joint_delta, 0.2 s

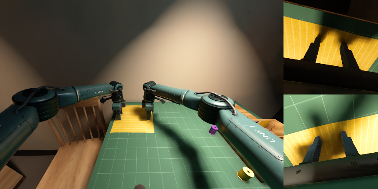R joints 86 7 -95 50 -90 84 135, 586 -54 816, -1 0 -100, -100 3 1, 44. L joints 92 17 -108 58 -79 77 128, 592 136 816, 0 0 -100, 100 -2 0, 44. Torso joints 309. Base. Head -1 31. Camera 119 -1 1260, 86 -1 -52, -2 -100 0

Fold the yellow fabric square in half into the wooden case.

R491497498491497492495500 L490496499490498494495500 B500500500
